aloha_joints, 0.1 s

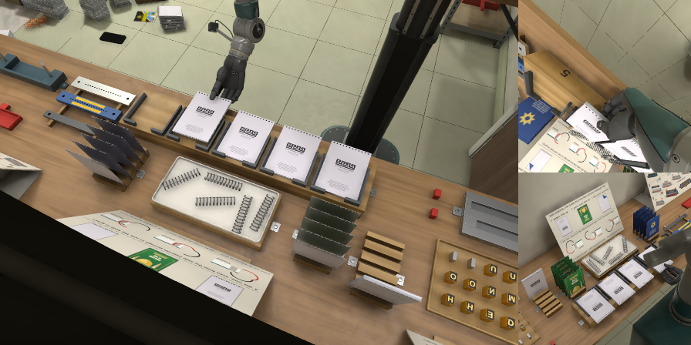R joints 26 78 -99 90 -65 -40 -30, 380 -480 72, 100 -2 -1, -1 -11 -99, 1, tips 16 40 124, 21 57 126, 3 55 124, -12 53 121, -27 52 109. Torso joints 866. Base. Camera 949 -110 817, -46 -18 -87, -38 93 1
[0.449, 1.357, -1.734, 1.572, -1.132, -0.702, -0.522, 0.01, 0.016, 0.040, 0.124, 0.021, 0.057, 0.126, 0.003, 0.055, 0.124, -0.012, 0.053, 0.121, -0.027, 0.052, 0.109, 0.866, 0.000, 0.000, 0.000]

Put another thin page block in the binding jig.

[0.476, 1.335, -1.754, 1.538, -1.137, -0.666, -0.491, 0.00, 0.017, 0.079, 0.101, 0.019, 0.030, 0.112, 0.005, 0.044, 0.119, -0.012, 0.049, 0.119, -0.027, 0.052, 0.109, 0.866, 0.000, 0.000, 0.000]
